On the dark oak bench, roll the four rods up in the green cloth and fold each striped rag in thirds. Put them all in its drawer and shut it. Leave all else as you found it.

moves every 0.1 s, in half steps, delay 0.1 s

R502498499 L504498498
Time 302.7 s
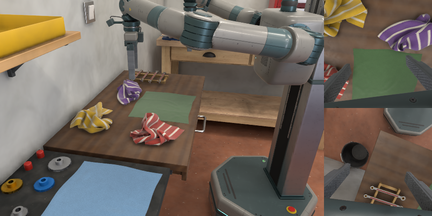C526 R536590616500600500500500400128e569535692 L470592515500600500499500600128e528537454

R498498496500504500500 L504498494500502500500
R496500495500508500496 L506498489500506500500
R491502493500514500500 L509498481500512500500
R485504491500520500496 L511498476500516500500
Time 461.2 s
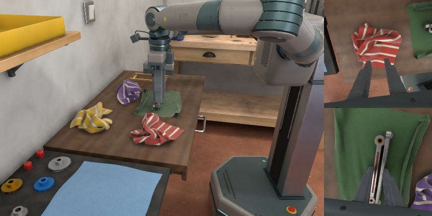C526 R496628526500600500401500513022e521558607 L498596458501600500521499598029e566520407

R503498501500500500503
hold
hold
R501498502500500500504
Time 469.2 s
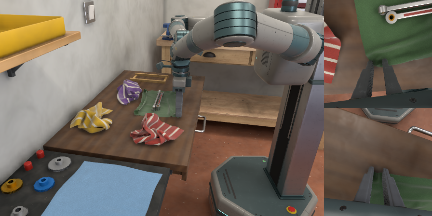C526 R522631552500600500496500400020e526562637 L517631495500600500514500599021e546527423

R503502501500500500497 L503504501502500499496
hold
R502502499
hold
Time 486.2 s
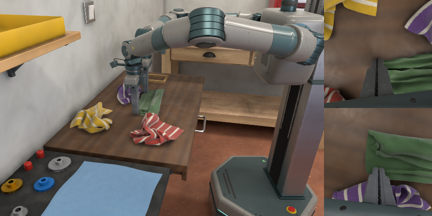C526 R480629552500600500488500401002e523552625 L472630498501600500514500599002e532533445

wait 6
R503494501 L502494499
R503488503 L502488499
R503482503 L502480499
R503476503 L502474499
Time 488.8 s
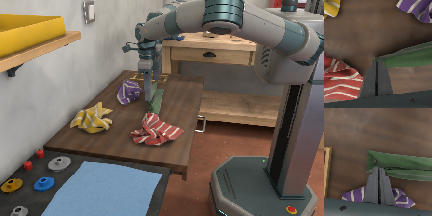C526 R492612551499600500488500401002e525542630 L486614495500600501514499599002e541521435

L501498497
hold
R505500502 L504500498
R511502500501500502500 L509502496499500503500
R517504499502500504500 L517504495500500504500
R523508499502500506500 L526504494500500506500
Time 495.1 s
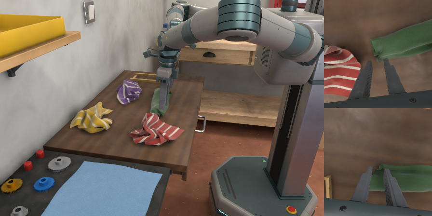C526 R509620550492600502476500403027e525543633 L501620492493600502526500597027e548523423

R493496505497536499500 L496496506497536499500
R493496505497538499500 L496496506497538499500
R492496506496540500505 L496496506497540499505
R492496506496542500500 L495498504497542499500e491502510
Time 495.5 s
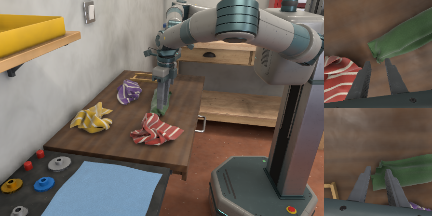C526 R508620551493600502455499411038e525542633 L500620492494600502546501589038e547525423

R492498506496544500500 L493498505497544499500
R492498506497546497500 L493496505497546499500
R490498506497548497505 L493496505495546498505
R489496505497548497500 L494496507497548497500
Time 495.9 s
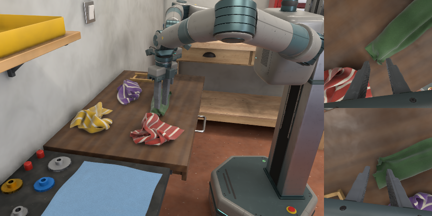C526 R506619552494600501437497423038e526542634 L498620493495600502565502576038e546525424

R490496506497548499500 L492496508497548499500
R490496506497548499500 L493496505497548499500
R492496506497548499506 L493498505497546499506
R492498506497548499500 L494498507497546499500e488506514
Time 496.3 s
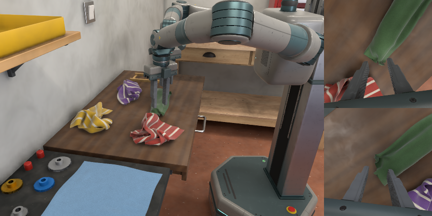C526 R504619553496600501416497446049e526543634 L497619494497600501585502552049e544527426

R492498506499546498500 L494496507497546499500
R492498506499546498500e500498500 L493496505497544499500
R492496506499544498505e500498500 L493496505499544498506
R491496504497542499500e501498502 L495498504499542498500
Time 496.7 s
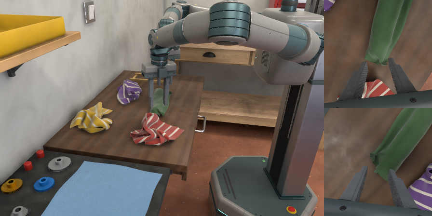C526 R502619553498600501404498471054e526542634 L495619495498600500596502529055e543527427

R491496504497538499500e501500502 L495498504499538498500
R493498505499536498500e500502500 L495498504499536498500
R493498505499534498508e500500500 L496496506499532498508
R495498504499530498500 L497496503499530498500
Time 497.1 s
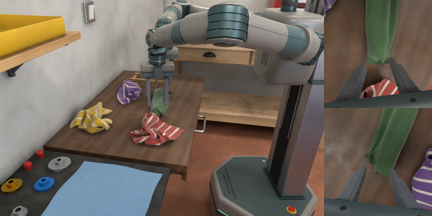C526 R501619554499600500400499493062e526542635 L494619495499600501600500506063e542529428

R494496502499526498500 L497496503500526500500
R497496503499522498500 L497498503500522500500
R499498503500518500500 L499498503500518500500
R499498503500512500500
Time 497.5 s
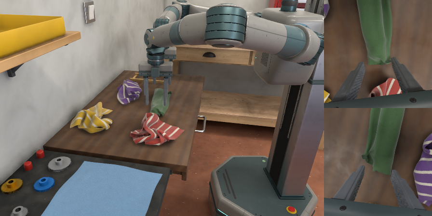C526 R500619554500600500400500507062e526542635 L494619495500600500600500493063e542529428

hold
L501498502500502500500
hold
hold
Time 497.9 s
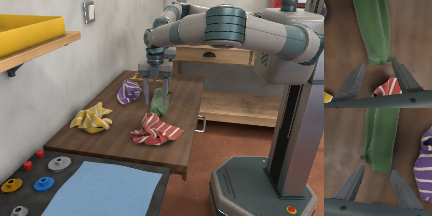C526 R499619555500600500401500512062e526541635 L493619496500600500599500488063e542530429

hold
R502508499 L503506501
R501518497 L503518503
R498532496 L503530503
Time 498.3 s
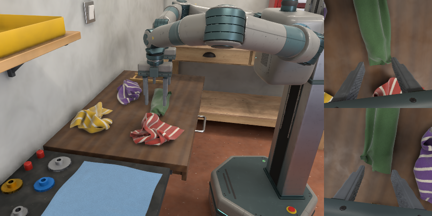C526 R499619554500600500401500512062e526542635 L493619496500600500599500488063e541530429

R497540497 L502540506500500500494
R495544498 L502544504e489522509
R497544497 L502544504
R497536497 L504538505
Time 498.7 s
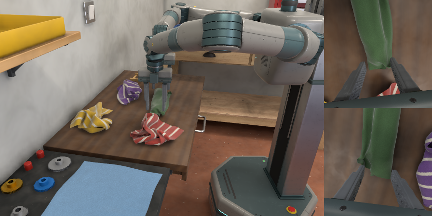C526 R498626554500600500401500512062e525545634 L493626496501600500599499488057e540533429

R498528496 L504528505
R499516498
hold
hold
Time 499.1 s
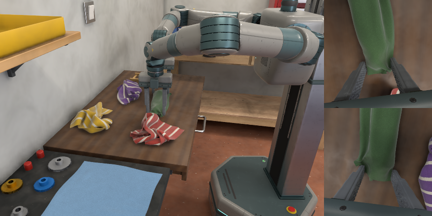C526 R498631553500600500401500512062e525549633 L494631497501600500599499488056e539535430

R503500501500500500493 L503502501500500500492
hold
hold
R503500501500500500497
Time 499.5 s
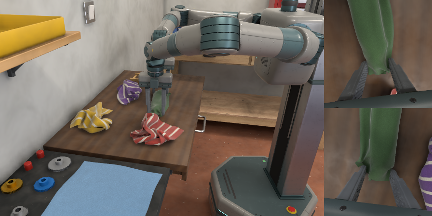C526 R498631553500600500401500512055e525549633 L494631497501600500599499488049e539535430

hold
hold
R503500501500500500495 L500502500501500502494
hold
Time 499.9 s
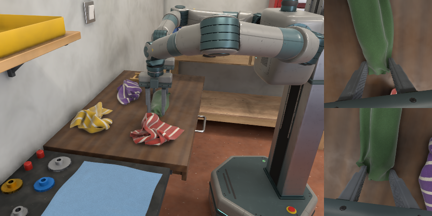C526 R498631553500600500401500512047e525549633 L494631497501600500599499488043e539536430

L500500500501500502497
hold
hold
hold
L501502502
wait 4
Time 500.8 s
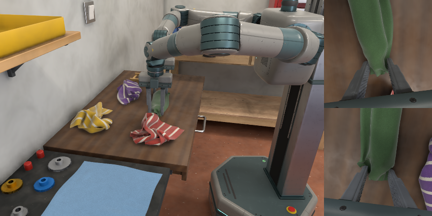C526 R498631553500600500401500512047e525549633 L493631497500600500599500488040e539536430

hold
L500502500500500500500
hold
hold
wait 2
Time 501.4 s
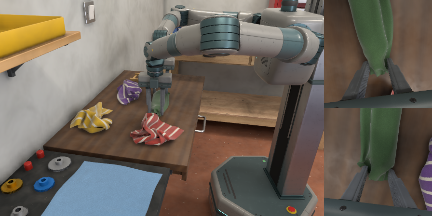C526 R498631553500600500401500512047e525549633 L493631497501600500599499488040e539536430

hold
hold
hold
hold
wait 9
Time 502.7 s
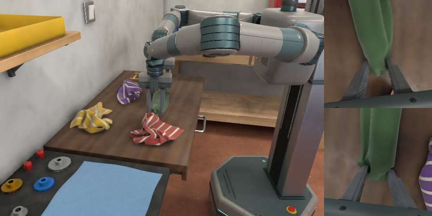C526 R498631553500600500401500512047e525549633 L493631497501600500599499488040e539536430

hold
hold
hold
hold
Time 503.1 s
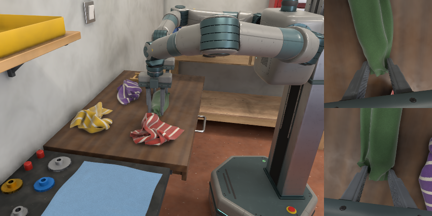C526 R498631553500600500401500512047e525549633 L493631497501600500599499488040e539536430

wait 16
R503500501500500500492 L503502501501500502495
L501502502
L501502502500500500497
R503500501500500500497
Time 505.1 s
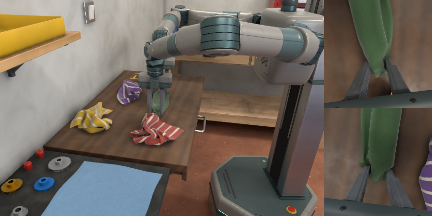C526 R498631553500600500401500512040e525549633 L493631497501600500599500488033e539536430

hold
hold
hold
R503500501500500500495 L500502500501500502495
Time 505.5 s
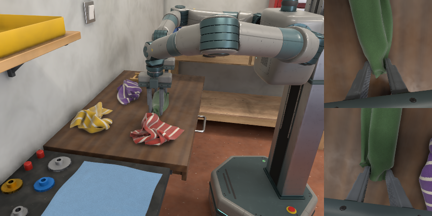C526 R498631553500600500401500512037e525549633 L493631497501600500599499488033e539536430

hold
R503500501500500500497 L498502501
hold
R502500499499500498494 L498502501500500500493
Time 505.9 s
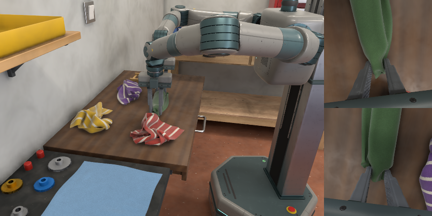C526 R498631553500600501401500512029e525549633 L493631497501600500599499488028e539536430

hold
L500502500498500501497
hold
R504500500498500501493 L500502500501500502495
